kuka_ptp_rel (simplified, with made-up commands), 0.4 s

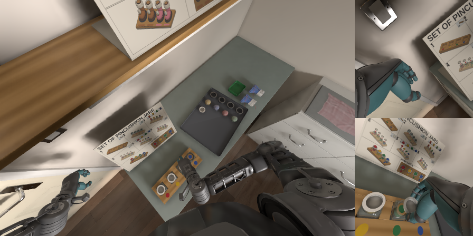R joints 16 37 -97 128 -26 -89 90, 191 -45 112, 1 0 -100, 99 10 1, 44, tips 15 15 125, 24 75 126, 6 74 125, -10 41 61. L joints -23 117 -41 138 -12 -45 134, 296 429 209, 0 2 -100, -96 -28 -1, 29, tips 15 -25 124, 24 -69 125, 6 -69 126, -10 -40 66. Torso joints 613. Base. Head -19 69. Camera 213 -18 872, 34 -12 -93, -33 -94 0

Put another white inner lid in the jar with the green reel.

R: PTP_REL {A1 -0.55, A2 -1.80, A3 -0.01, A4 -1.33, A5 -0.38, A6 -0.49, A7 -0.09}
R: GRIP(29.5)
L: PTP_REL {A1 0.09, A2 0.11, A3 -0.13, A4 -0.01, A5 -0.08, A6 0.07, A7 0.10}
L: GRIP(29.4)
